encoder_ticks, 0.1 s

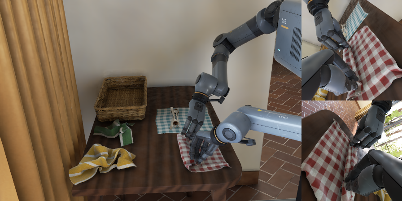R joints 40 47 -78 113 21 -35 7, 486 20 36, 38 0 -92, 17 98 7, 0, tips 15 41 124, 24 52 125, 6 48 124, -13 48 121. L joints 0 56 -33 122 56 -39 -46, 473 169 30, 37 -1 -93, -21 97 -10, 0, tips 15 -41 124, 24 -53 126, 6 -48 125, -13 -48 121. Torso joints 660. Base. Camera 647 1064 648, -1 -92 -40, -100 3 -4
2508,2581,1157,3329,2292,1655,2130,0,15,41,124,24,52,125,6,48,124,-13,48,121,2050,2687,1675,3434,2691,1605,1529,0,15,-41,124,24,-53,126,6,-48,125,-13,-48,121,660,0,0,2048

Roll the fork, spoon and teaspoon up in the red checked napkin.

2502,2584,1158,3335,2284,1650,2133,0,20,63,115,23,37,119,6,42,121,-12,48,121,2039,2691,1678,3444,2681,1606,1534,0,19,-64,115,23,-37,119,6,-42,122,-13,-48,121,660,0,0,2048
